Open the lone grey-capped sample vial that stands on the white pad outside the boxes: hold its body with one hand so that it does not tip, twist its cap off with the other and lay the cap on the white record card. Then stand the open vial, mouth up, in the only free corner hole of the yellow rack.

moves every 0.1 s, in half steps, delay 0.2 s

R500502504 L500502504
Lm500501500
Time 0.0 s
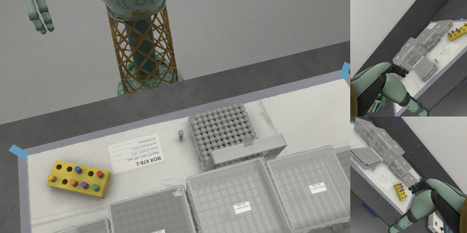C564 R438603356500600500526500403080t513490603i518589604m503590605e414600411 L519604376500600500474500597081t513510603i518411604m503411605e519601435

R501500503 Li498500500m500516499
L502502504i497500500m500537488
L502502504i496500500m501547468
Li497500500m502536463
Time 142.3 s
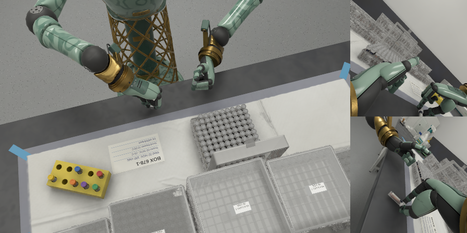C564 R483672340507600495596492474002t513527605i513546606m505537555e417638383 L503662347414500450450500586000t567441575i519462545m505464542e558646432

Lt507513500
Lt506512499
R498498503 Lt505512499
R498496503 Lt504511499
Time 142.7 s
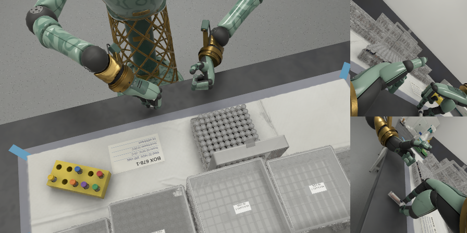C564 R483672340507600495596492474002t513527605i513546606m505537555e417638383 L503662347414500450450500586000t577459576i519462545m505464542e558646432

R498494503503500499500
R498492503504500500500 Lt501505500
R498490503506502501500
R500490504507502500500 Lt500502501
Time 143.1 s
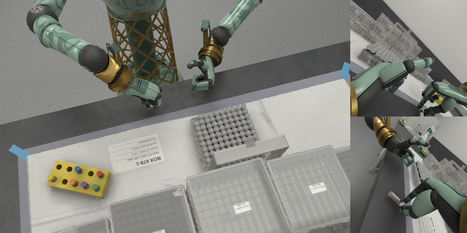C564 R483671340507600496596492474002t513527605i513546606m505537555e418638383 L503662347414500450450500586000t580469575i519462545m505464542e558646432

R499490506507502500500 Lt499501501
R499490506505502499500 Lt498502503
R499490506505502499500 Lt494503507
R498490508506500501500 Lt491503509
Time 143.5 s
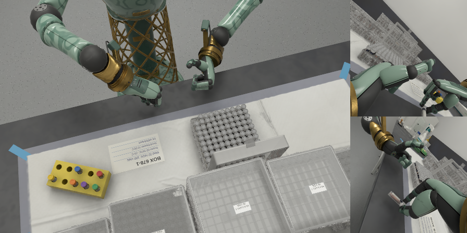C564 R484669341506600501596494472002t513527605i513546606m505537555e420637383 L503662347414500450450500586000t580470576i519462545m505464542e558646432

R498490508506500501500 Lt490503509
R499490509507502500500 Lt489502508
R499492509507502500500 Lt489502508
R498494511505502499500 Lt488502507
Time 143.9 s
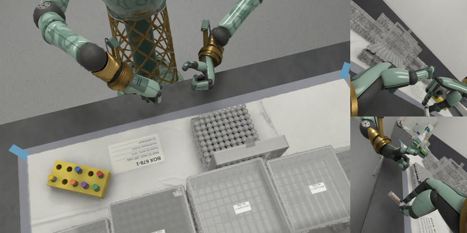C564 R484666341506600506596496471002t513527605i513546606m505537555e422636383 L503662347414500450450500586000t570474586i519462545m505464542e558646432

R500494512505502499500 Lt488502507
R500494512507502500500 Lt487502506
R500494512506500501500 Lt487502505
R497494512506500501500 Lt487502505
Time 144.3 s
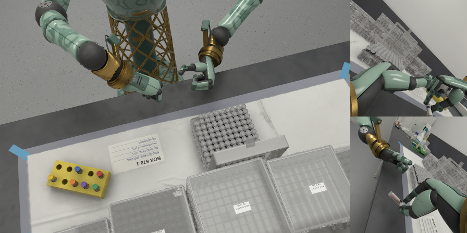C564 R484665343507599511595497470002t513527605i513546606m505537555e424635384 L503662347414500450450500586002t555477595i519462545m505464542e558646432

R499496513507502500500 Lt487501504
R499496513505502499500i501491496m500501499 Lt486500503
R500496512505502499500 Lt486500502
R498498511504502500500 Lt487499502
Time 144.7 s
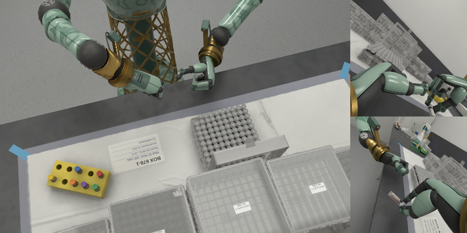C564 R485663345507598516595499469002t513526605i513546606m505537555e426634384 L503662347414500450450500586004t539479601i519462545m505464542e558646432

R498500511504500500500 Lt488498501
Lt489497500
Lt489498500
hold
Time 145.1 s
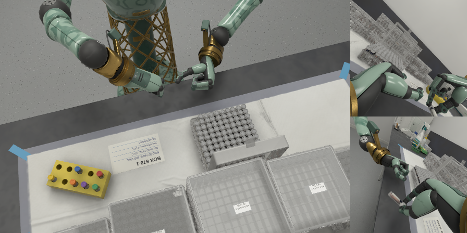C564 R485663346507598519595500468003t513526605i514546605m505538554e426634384 L503662347414500450450500586002t523478603i519462545m505464542e558646432

Lt496499499
Lt498499500
hold
R496500507 Lt500499500
Lt500500499
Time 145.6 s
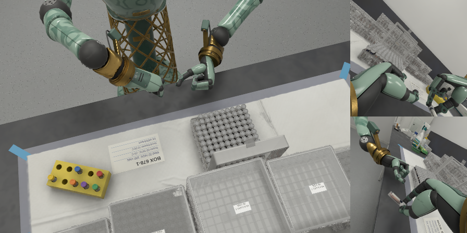C564 R485663346507598519595500468003t513526605i514546605m505538554e427634384 L503662347414500450450500586000t513476603i519462545m505464542e558646432

R494502506 Lt500501500
Lt500500499
Lt500499500
hold
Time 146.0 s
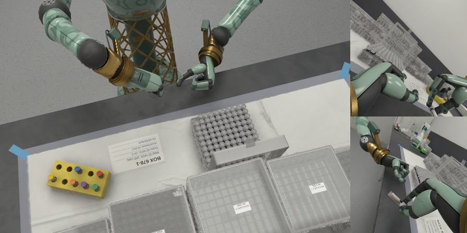C564 R485663346507598519595500468003t513526605i514546605m505538554e426634384 L503662347414500450450500586000t513475602i519462545m505464542e558646432

R497502505497502501500
R496506502
R496512500493504503500
R495518497491506504500
R495518497491508504500
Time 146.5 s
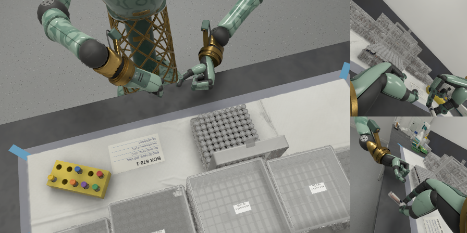C564 R485663346506598518595500468003t513526605i514546605m505538554e425634384 L503662347414500450450500586000t513474603i519462545m505464542e558646432

R495520497491508504500
R495520497489506503500e493512496
R496520495488506504500e494514499
R496516495491506504500
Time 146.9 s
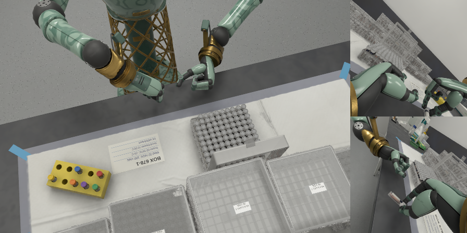C564 R485667344504599511593500463003t513526605i514546605m505538554e422635384 L503662347414500450450500586000t513474603i519462545m505464542e558646432

R497514498493506503500
R496510500495504501500
hold
hold
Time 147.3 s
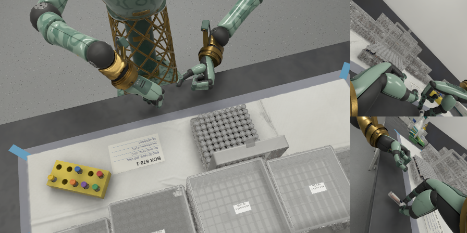C564 R484671342502600504591500458003t513526605i514546605m505538554e420636383 L503662347414500450450500586000t513474603i519462545m505464542e558646432

hold
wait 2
Rt502508498i501492498
R498500503
hold
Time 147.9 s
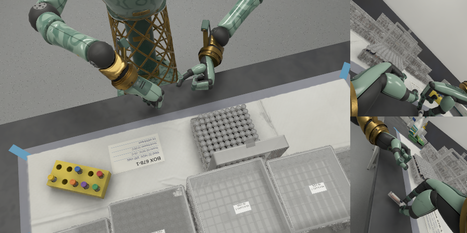C564 R484672341502600503591500458003t513526605i514546605m505538554e420636383 L503662347414500450450500586000t513474603i519462545m505464542e558646432

hold
R498500503
Ri501493497
Rt500507498m500500501
Rt500506499i501494498
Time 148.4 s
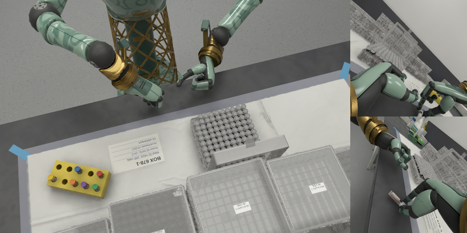C564 R484672341502600503591500458003t514526605i513546606m505538554e420636383 L503662347414500450450500586000t513474603i519462545m505464542e558646432

hold
Ri501494498m500499501
Rm500499502
Ri501495498
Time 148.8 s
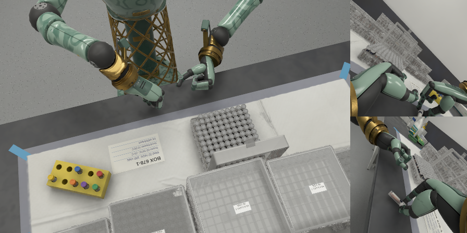C564 R484672341502600503591500458003t513526605i513546606m505538555e420636383 L503662347414500450450500586000t513474603i519462545m505464542e558646432

Rt501506498
hold
hold
hold
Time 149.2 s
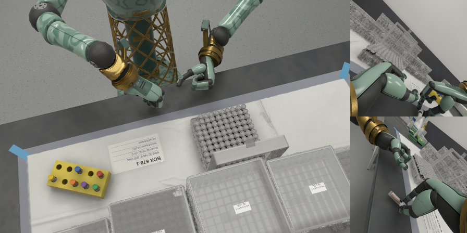C564 R484672341502600503591500458003t513526605i514546606m505537557e420636383 L503662347414500450450500586000t513474603i519462545m505464542e558646432

R498500503500508500500
R496500502500518500500
R495502504500524500500
R495502504500530500500
